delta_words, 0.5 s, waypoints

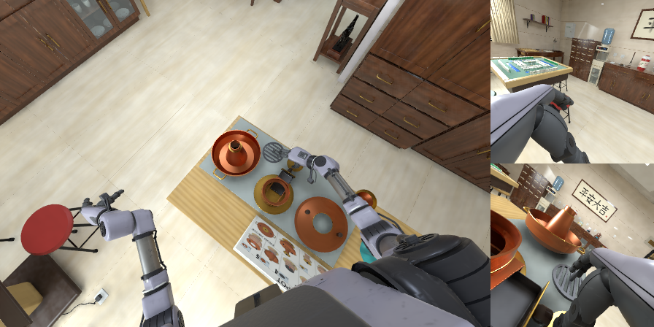R 213 894 310, -25 95 17, -77 -31 56, 80, tips 15 -1 124, 25 94 126, 5 95 125, -11 40 66, -27 38 59. L -530 699 97, -26 72 64, 94 3 34, 96, tips 15 12 123, 26 -105 124, 5 -106 125, -16 -106 122, -40 -102 103. Base. Camera 954, 0 95 31, 100 0 0

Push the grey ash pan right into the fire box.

R left 30 down 7 near 39 tipaway 0 open 1t500500500i500500500m500500500r500500500l500500499 L near 1 B500500500
